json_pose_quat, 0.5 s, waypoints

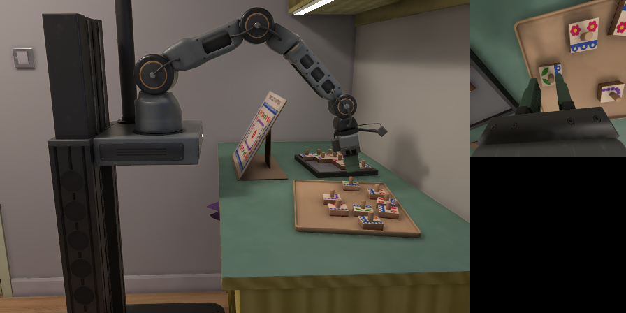R 641 -29 77, 21 -4 -98, -19 -98 0, 28. Base. Camera 238 -1207 406, 4 97 -24, 100 -4 0
{"arm": {"position": [0.641, -0.029, 0.077], "rotation": [0.011, 0.990, -0.093, 0.109], "gripper": 0.028}, "base": [0.000, 0.000, 0.000]}

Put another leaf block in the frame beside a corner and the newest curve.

{"arm": {"position": [0.640, -0.035, 0.068], "rotation": [0.012, 0.990, -0.096, 0.108]}}
